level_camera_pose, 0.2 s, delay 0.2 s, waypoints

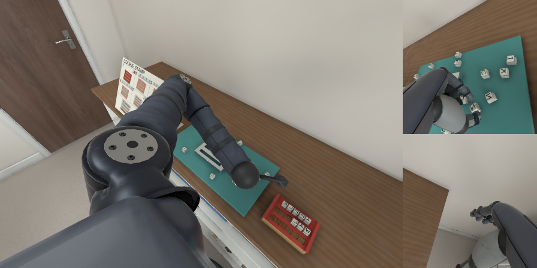R 476 180 -23, 0 100 0, 86 0 52, 96, tips 15 -12 123, 21 106 124, 4 106 125, -13 107 122, -28 104 102. L 151 583 315, 0 100 0, -23 0 -97, 10, tips 15 -29 124, 15 -65 126, 6 -43 74, -10 -40 66, -22 -39 59. Base. Head 59 47. Camera 651, 0 73 68, 100 0 0
R619545244500600500586500552096t500500500i500500500m500500500r500500500l500500500 L538646329500600500477500403010t500500500i500500500m500500500r500500500l500500500 B500500500 E500500

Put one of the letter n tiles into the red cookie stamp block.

L533649333500600501481501402009t500501500i500501500
